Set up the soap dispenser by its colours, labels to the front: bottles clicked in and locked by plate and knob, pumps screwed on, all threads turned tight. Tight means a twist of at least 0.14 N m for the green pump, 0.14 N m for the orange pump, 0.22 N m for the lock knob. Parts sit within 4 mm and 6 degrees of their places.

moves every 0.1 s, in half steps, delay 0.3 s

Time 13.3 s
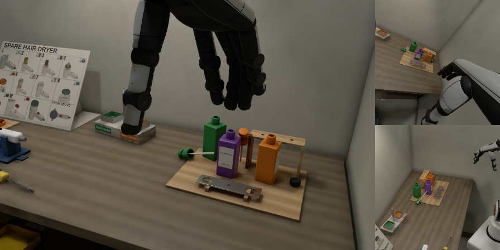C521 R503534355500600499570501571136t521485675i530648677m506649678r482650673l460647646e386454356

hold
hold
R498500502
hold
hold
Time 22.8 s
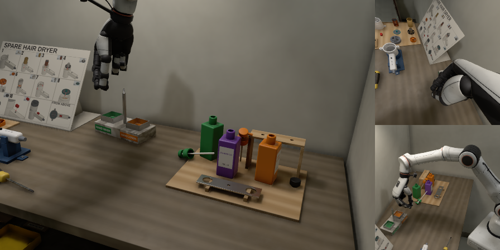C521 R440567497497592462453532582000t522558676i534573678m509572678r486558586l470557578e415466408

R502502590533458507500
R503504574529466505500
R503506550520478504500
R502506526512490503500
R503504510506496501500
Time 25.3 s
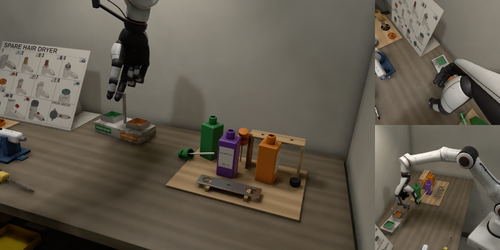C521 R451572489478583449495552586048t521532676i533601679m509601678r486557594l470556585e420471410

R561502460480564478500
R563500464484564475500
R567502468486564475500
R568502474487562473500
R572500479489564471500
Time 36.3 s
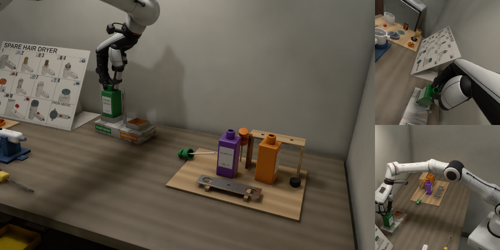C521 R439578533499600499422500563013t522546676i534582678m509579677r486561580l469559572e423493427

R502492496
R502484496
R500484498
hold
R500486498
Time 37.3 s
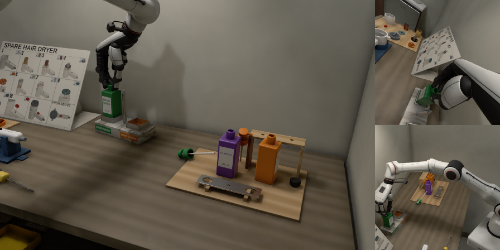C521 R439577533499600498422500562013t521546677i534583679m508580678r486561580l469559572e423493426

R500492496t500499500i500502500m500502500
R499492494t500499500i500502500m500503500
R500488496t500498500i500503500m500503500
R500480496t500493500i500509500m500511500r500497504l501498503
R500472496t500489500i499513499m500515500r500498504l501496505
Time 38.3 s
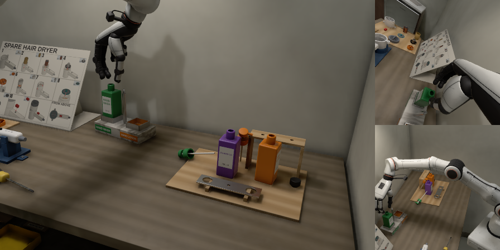C521 R439569533499600499422500562046t521532677i533600678m508599678r486558587l469556578e422491425

R558500410500522502500r500500503l501500502
R562508408500522500500r500499502l500500502
R566508412498522500500t500501500l500500503
R568504413498524500500
R573506417498524498500l501500502
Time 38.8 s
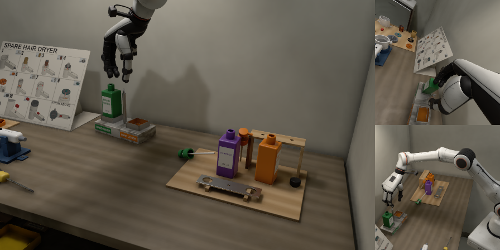C521 R451566515498600500433499574049t521531677i533601678m508602678r486558593l470556582e423475412

R575506421498522498500
R579506424498522500500
R584506428500524500500
R584508432500524498500
R586508434498524498500
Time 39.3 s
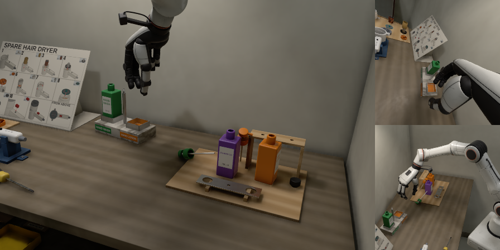C521 R471568492498600500451499587048t521532677i533601678m508602678r486557593l470556585e426465398

R591506437498522498500
R593506441498522498500
R593506445498524498500
R596506447500524498500
R598506451500524496500
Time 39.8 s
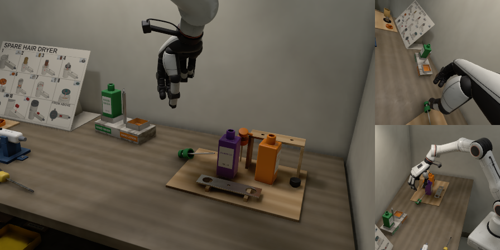C521 R495570474498600500472499596048t521532677i533601678m508602678r486557593l470556585e433464389

R598508455500522496500
R599506459500522498500
R601506463500522498500
R601506467500522496500
R602506473500522496500
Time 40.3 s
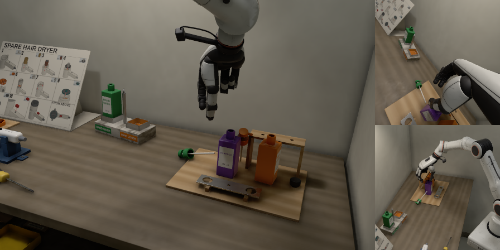C521 R522572461498600500494500600048t521532677i533601678m508602678r486557593l470556585e443470385

R602504477500522498500
R595504479500520498500
R581506483500516496500
R553508489500510496500
R528508495502506496500
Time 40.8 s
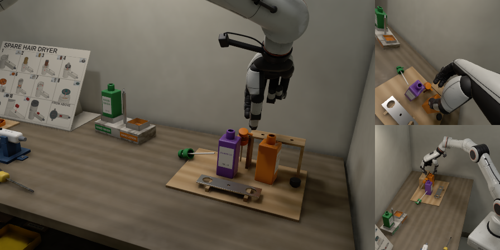C521 R551574453498600500515501599048t521532677i533601678m508602678r486557593l470556585e456484383

R510504501
hold
hold
hold
hold
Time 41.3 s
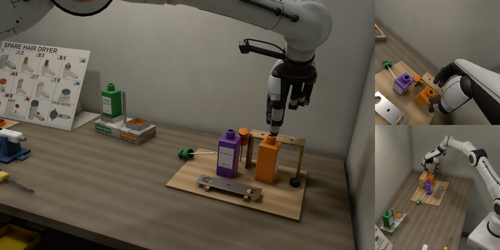C521 R561577451499600500523500597048t521532677i533601678m508602678r486557593l470556585e463496382

hold
hold
hold
R496498500
hold
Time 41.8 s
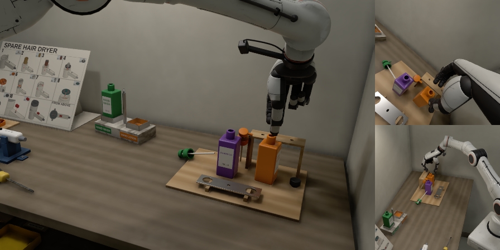C521 R561577451500600500522500597048t521532677i533601678m508602678r486557593l470556585e463495383

hold
R498496500
hold
R498504500t500506500i500495500m500495500
R496514500498500500500
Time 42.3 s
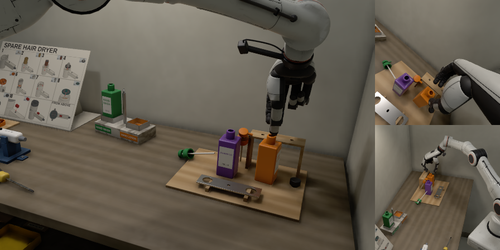C521 R561577451500600500522500597048t521532677i533601678m508602678r486557593l470556585e463495383

R496526500t500506500i500495500m501495500
R496532500498502500500t500505500i500495500m501495500
R496534500t500505500i500495500m500495500
R498524500t500505500i500495500m500495500
R498514498t500505500i500495500m500495500
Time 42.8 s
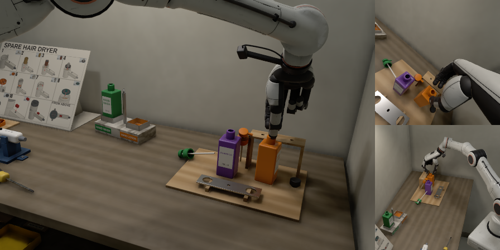C521 R561581451499600499523501597036t521539677i533595678m509596678r486557593l470556585e463496383

R498504498t500505500i500495500m500495500
Rt500505500i500495500m500495500
Rt500505500i500495500m500495500
Rt500501500i500495500m500495500
Rt500502499i500499499m500499499
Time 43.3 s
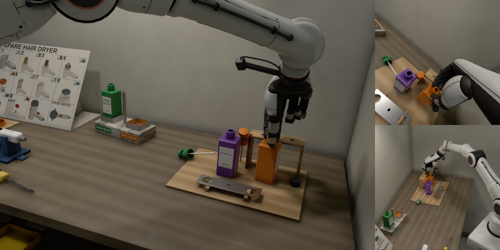C521 R561586451499600499523501597020t521546677i533587678m509588678r486557593l470556585e464498384

Rt501508498i499497499m500498499r500500499l500500499
Rt501515496i499495498m500496498r500500496l500500496
R498488500t502517495i499492498m499493497l501500496
R496474500t501516495r500500496l501501496
R496450500i498491497m499492497r500500496l501501496
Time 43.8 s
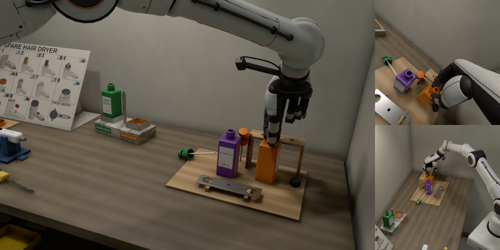C521 R561586451499600499523501597015t521548677i534585678m509585678r486557593l470556584e464498384

R496428498i498491497r500501496
R498406498r500501496l500501497
R498394498r500501496l500501497
R494392503
R487392507496502502500r499501497l500501497
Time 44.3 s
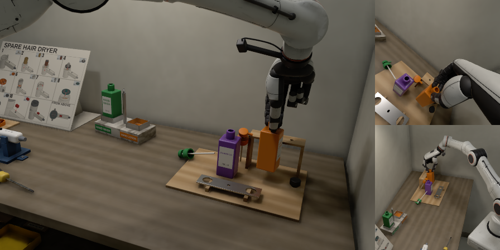C521 R561574451500600499523501597013t521550677i534585678m508584678r486557586l470557578e462495383

R470408521493508507500
R448430541487514513500m500493497r499502498l500501498
R427456557484518518500
R418482566480522520500
R414494566478526518500r500502499
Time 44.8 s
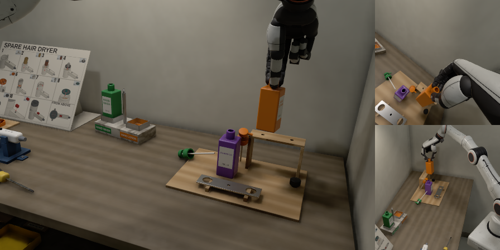C521 R557547454496600496527505596013t521550677i534585678m508584678r486558581l469559573e460491384

R414498566479528516500
R412494564479530512500
R411492562479532510500
R411490560478532506500
R409488561480536502500
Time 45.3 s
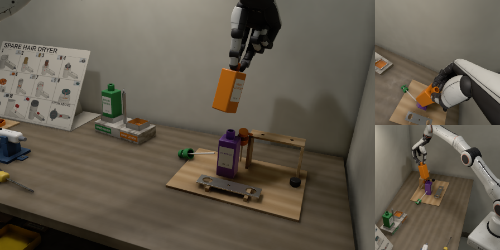C521 R534543472477596481547528584013t521550677i534585678m509584678r486561580l469559573e452488396

R409484559482538498500
R411480556484540495500
R413478554485542491500
R411476554487544487500
R409472555490546481500
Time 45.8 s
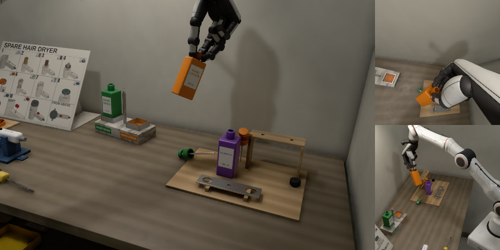C521 R509539488467591474571542556013t521550677i534585678m509584678r486561580l469559573e440484408

R408468553494546476500
R408462549500548474500
R410458546503548472500
R410456544509548469500
R410464544515548464500
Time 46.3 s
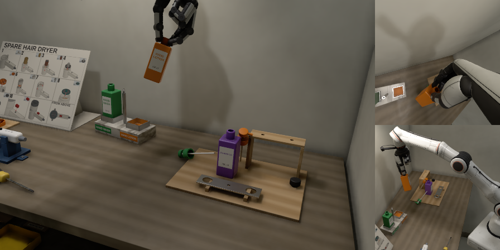C521 R485532504473594481594530515013t521550677i534585678m509584678r486561580l469559573e424480417

R425498535513540469500
R454552520506522481500
R482596506501510494500
R498608498
R500606496
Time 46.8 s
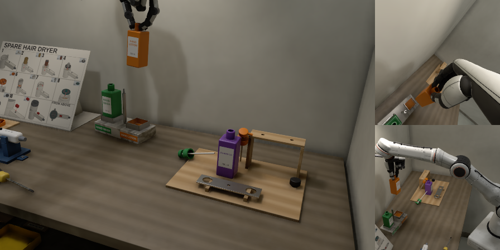C521 R464526518499600499597501476013t521550677i534585678m509584678r486561580l469559573e406476421

R500606496
R500602496502500500500
R500588496
R500566496
R502544498
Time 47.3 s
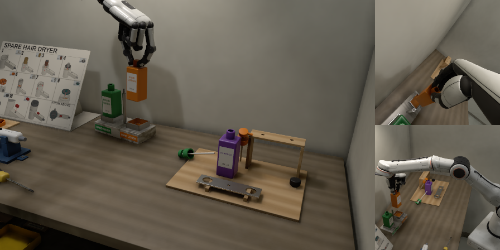C521 R463556518500600499596500474013t521550677i534585678m509584678r486561580l469559573e404477422

R500526496
R500508496
hold
hold
hold
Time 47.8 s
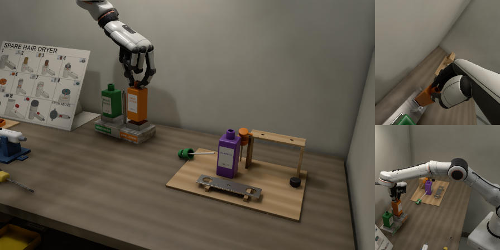C521 R463571518500600500596500474013t521550677i534585678m509584678r486561580l469559573e404480424

hold
hold
R502496496t500514496i498491497
hold
hold
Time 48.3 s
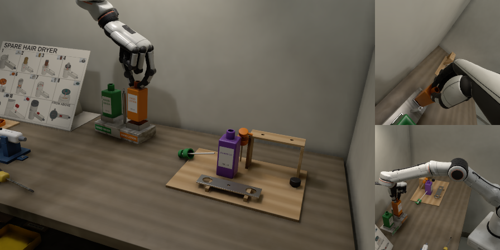C521 R463570518500600500596500474013t521550677i534585678m509584678r486561580l469559573e404479424

R500498496
hold
hold
R498502496500498498500
R496510496500498496500
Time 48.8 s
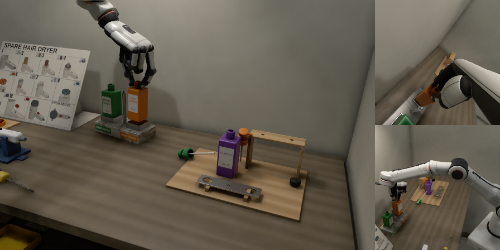C521 R463570518500600500596500474013t521549677i533584678m509584678r486561580l469559573e405479424

R498516496
R500518496
R500514496
R500510496
hold
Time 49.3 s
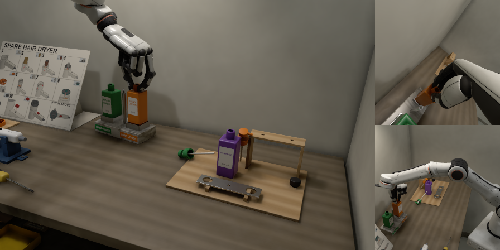C521 R463573518502600500597498475013t521549677i533584678m509584678r486561580l469559573e404479425

hold
hold
R500510498
R500520498
R500526496
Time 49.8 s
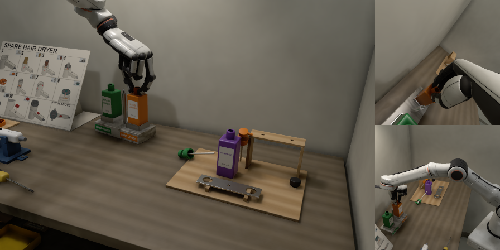C521 R463575518502600500597498475013t521549677i533584678m509584678r486561580l469559573e404480425

R500528496
R499534494t502516495i499492498
R499540494
hold
R501534494
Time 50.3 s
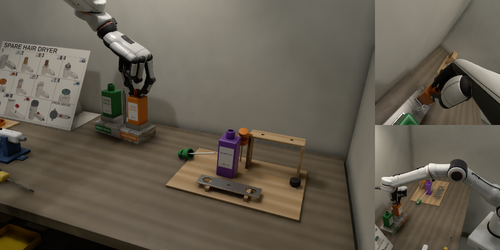C521 R463578518502600501597498475013t520550677i533584678m509584677r486561580l469559573e404481426

R501522494
R501508494
R502498496
R502488496
hold
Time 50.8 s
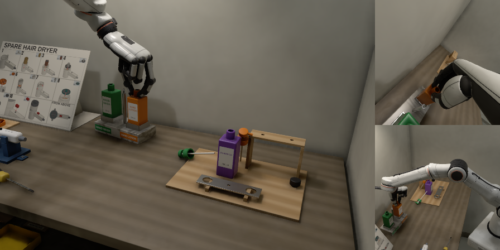C521 R463578518501600501597499475013t520550676i534584678m509584678r486561580l469559573e404481425

R500488496
hold
R502490496
hold
hold
